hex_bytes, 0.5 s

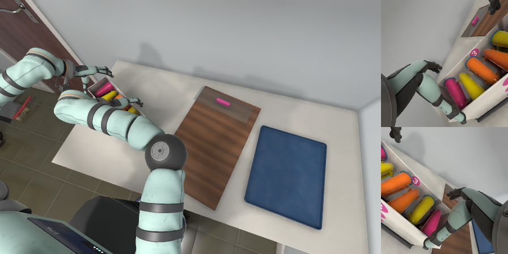R -263 556 318, 0 100 0, 72 0 70, 81, tips 12 -21 98, 18 99 99, 3 99 100. L -401 558 463, 1 100 1, -72 1 -70, 81, tips 13 22 97, 18 -99 99, 4 -99 100. Base. Camera 760, -4 91 42, 100 5 0

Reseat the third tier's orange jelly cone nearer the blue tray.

80080678A8008008000008008008008008008008008008007FE80178C8008008000007FD7F4806800800800800800800800800800
